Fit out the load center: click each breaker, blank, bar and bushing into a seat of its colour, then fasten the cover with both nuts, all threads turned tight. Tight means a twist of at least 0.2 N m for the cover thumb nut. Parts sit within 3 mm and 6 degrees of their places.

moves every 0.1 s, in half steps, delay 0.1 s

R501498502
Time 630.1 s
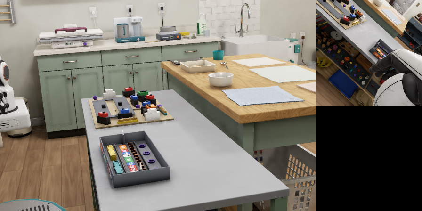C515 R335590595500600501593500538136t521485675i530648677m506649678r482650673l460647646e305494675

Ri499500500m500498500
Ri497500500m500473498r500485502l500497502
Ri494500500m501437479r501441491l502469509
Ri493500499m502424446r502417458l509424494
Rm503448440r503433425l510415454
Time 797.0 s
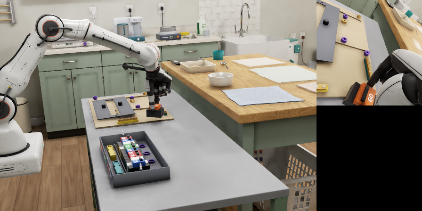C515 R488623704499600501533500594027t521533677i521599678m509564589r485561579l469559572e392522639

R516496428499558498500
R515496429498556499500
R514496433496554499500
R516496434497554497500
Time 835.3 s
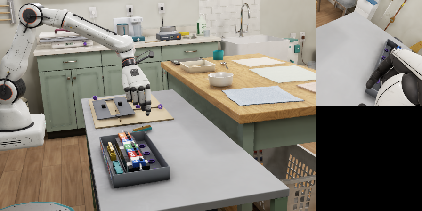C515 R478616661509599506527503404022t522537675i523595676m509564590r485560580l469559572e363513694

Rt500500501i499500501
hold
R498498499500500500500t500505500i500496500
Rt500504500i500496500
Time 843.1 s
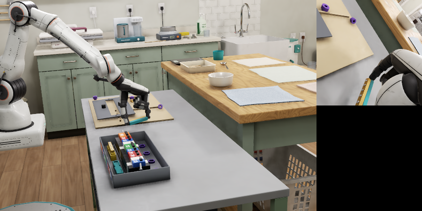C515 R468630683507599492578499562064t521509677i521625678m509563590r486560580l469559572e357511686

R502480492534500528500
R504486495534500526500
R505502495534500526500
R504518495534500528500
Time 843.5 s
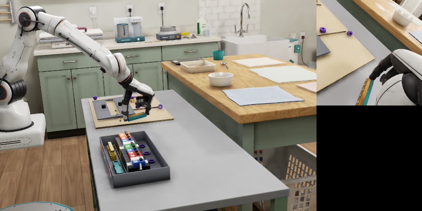C515 R468626682490599513579500562064t521509677i521625678m509563590r486560580l469559572e367517679

R504530493534500528500
R504532493532500525500
R501532496526502519500
R501534498517502513500t499512499m500501499r500501499
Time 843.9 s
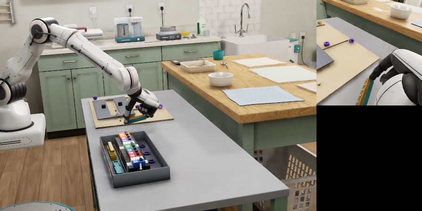C515 R469631682469587539578501562064t521509677i521625678m509563590r486560580l469559572e382530670

R500536500509500506500
R500536500
R498526501
R498514499
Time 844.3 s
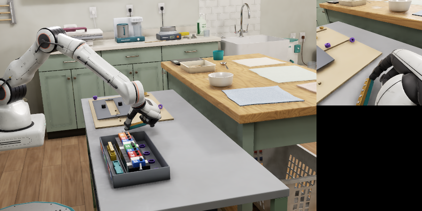C515 R469638682463581546578501562065t520508676i521624678m509564589r486561579l469559572e388538666

R501506496
R504504495
R504504495t501513500i501488500
R502504494
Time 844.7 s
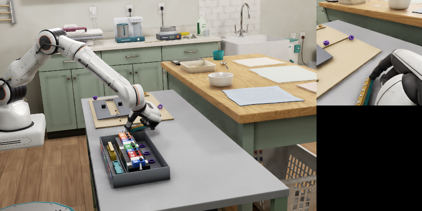C515 R469641682464581546579500562065t520508676i521624678m509564589r486561579l469559572e389539665

hold
R499502498
hold
hold
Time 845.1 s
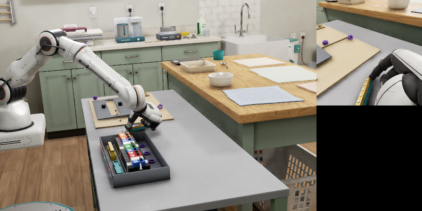C515 R470641681464581546579500562065t522508676i522624678m509564589r486561579l469559572e389540665

hold
Rt499506500i500494500
Rt499500500i500499500
Rt500499500i500501500
Rt500498500i500501500
Rt500498500i500502500
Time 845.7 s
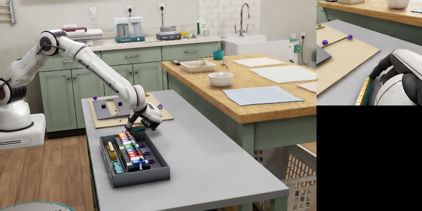C515 R470641681464581546579501562066t523507676i522626678m509564589r486561579l469559572e389540665

Rt499497500i500503500
Rt499492500i500507500m500498506r500498505l501498505
Rt498492500i499507500m500497510l500498504
Ri499506500m500497511r500498510l501498508
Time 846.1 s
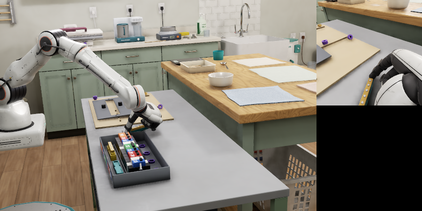C515 R470641681464581545579501562072t523504676i522630678m509564590r486560580l469558573e389540665

R498500501t498497500m500500509l501499505
Rt498500500i499499500m500501507r500499508l501499508
Rt499506501i500494501m500501503r500499504l501499504
R498500501501500498500t499511501i500489501m500500497r500500498l500500499
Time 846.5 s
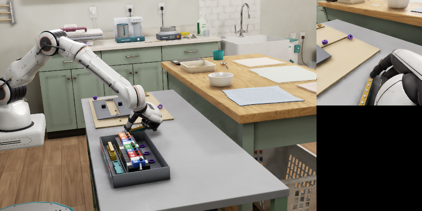C515 R470641681463581545579501562079t522498677i522635678m509562604r486558591l470556582e389540665

Rt499515501i500486501l501501496
Rm500500495r500500496
R498492499t499509500i500494500m500500496r500500496l501501497
R499472498t498501500i499501500m500500496r500500496l501501497
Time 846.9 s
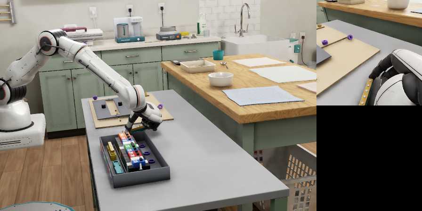C515 R470641681464581546579500562065t523507678i522625679m509562600r486557589l470556580e389540665

R501462498493500494500t500496499i500504499m500500496r500501496l500501497
R498466501483500487500m500501500r499501500l499500500
R494476507473500478500t500494499i500505499m500500509r500499503l500499503
R491478510466500472500m500500509r500499503l500499502
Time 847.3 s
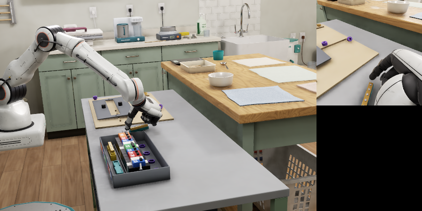C515 R470636680468585541579500562069t522505677i522628678m509562596r486558585l470557577e385535667

R491480510468500475500m500500506r500500503l500500502
R496488507481500487500m500500502r500500503l500500502
Rr500500503l500500502
Rr500500503l501500502
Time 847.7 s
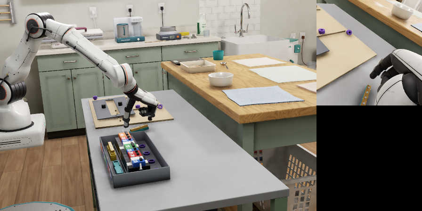C515 R470633681483596522579500561074t522501676i521632678m509562605r486557590l469557580e375523675

R498496499r500500503l501500502
Rl501500502
R498496501497500497500l500499502
R494490507483500487500
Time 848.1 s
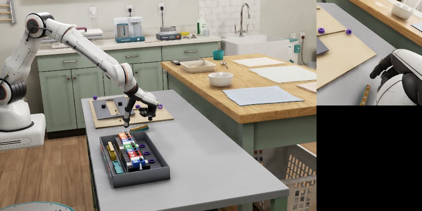C515 R470633681482596522579500561074t522501676i521632678m509562605r486557593l470556583e375523675

R491484510471498478500
R489480509471498476500
R492484508477500479500
R495490505487500488500
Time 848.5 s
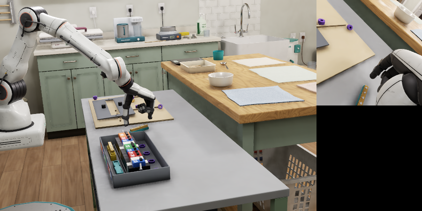C515 R470631681493599508578500562074t522501676i521632678m509562605r486557594l469555584e366516681

hold
hold
hold
R498478499
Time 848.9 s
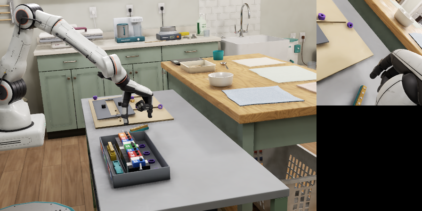C515 R469630681500600500579500562074t522501676i521632678m509562605r486557594l469555584e362514683

R498462499t500501500i500499500
R499478498499500502500
R499510496
R499530496
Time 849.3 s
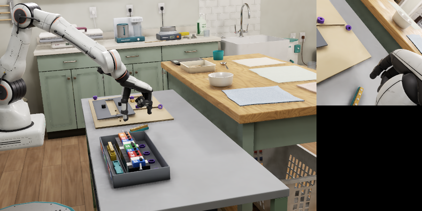C515 R469626681500600500579500562073t522502676i521631678m509562605r486557594l469555584e360513684

R498534499
R498522501
hold
hold
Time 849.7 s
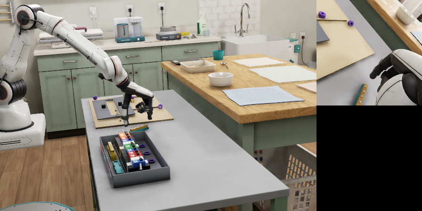C515 R469632681499600500579500562073t522502676i521631678m509562605r486557594l469555584e363514683

hold
hold
R498498499
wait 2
R498508499
R498520499t500503500i500497500
R498526499t500507501i500493501m500500499r500500499l501500499
R498524499t500502500i500498500m500501500r499500500l501500500
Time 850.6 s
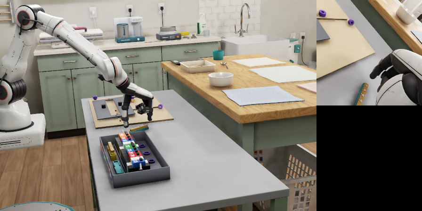C515 R469634680499600500579501562072t522503676i521630678m509562605r486557594l469555584e364515682

R498520499m500500501
R498516501i500502500m500500501r500500501l500500501
hold
hold
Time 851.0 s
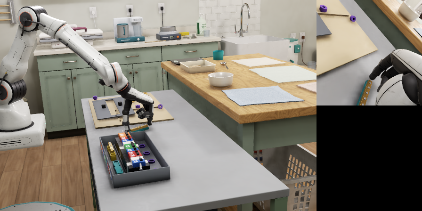C515 R469639680499600500579501562069t522505676i521628678m509562606r486557594l470555584e366516682

R498498499
R498498499t500505500i500498500
Rt500507500i500496500
Rt500507500i500496500
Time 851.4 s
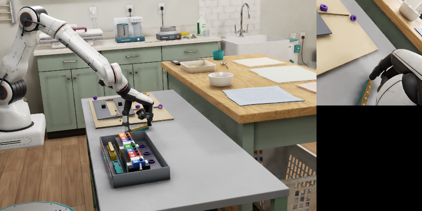C515 R469639680499600500579501562066t522507676i521627678m509562606r486557594l470555585e366516682

Rt500506500i500496500
Rt500505500i500496500
Rt499500500i499500500
Rt499505500i500495500m500500498r500500498l500500499
Rt500511500i501489500m500499495r500500496l501500496
Rt501516500i502484500r500500496l501501496
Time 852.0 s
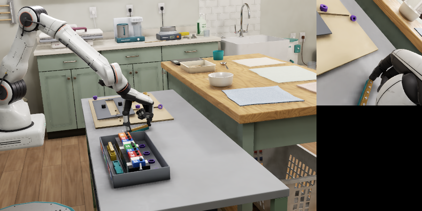C515 R469639680499600500579500562059t521512676i521623678m509562605r486557594l470555584e366516682

Ri501485500m500500495r500500496l501501496
Rt501516499i501484499m500500495r500500496l501501496
Rm500500496r500500496
Rm500500496r500501496l500501497
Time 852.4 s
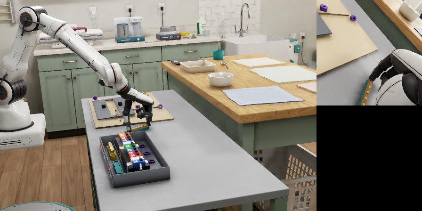C515 R469639680499600500579501562056t521514677i522622678m509562598r486557588l470557579e366516682

R498494499m500500496r500501496l500501497
R498474499500502500500m500500496r500501496l500501497
R498450499502506501500m500500496r499501496l500501497
R498424491502518501500
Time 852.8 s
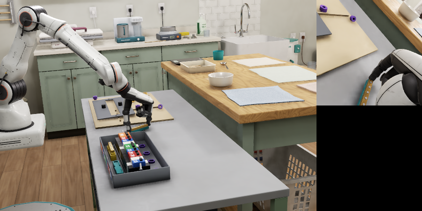C515 R469637680499600500579501561056t521514677i522622678m509561593r486558583l470558575e365516682

R496412476501530502500m500502498r499502498l500501498
R491418442503542503500
R486442407505550504500
R482462391505554504500m500501499r500502499
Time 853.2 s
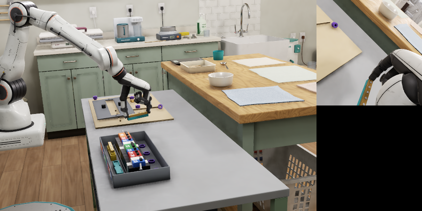C515 R469620674498600503590500543057t522514677i522622678m509563590r486559580l469559572e355511684

R482472390505556504500
R484484392503556503500
R485492394503556503500
R484498398504554501500
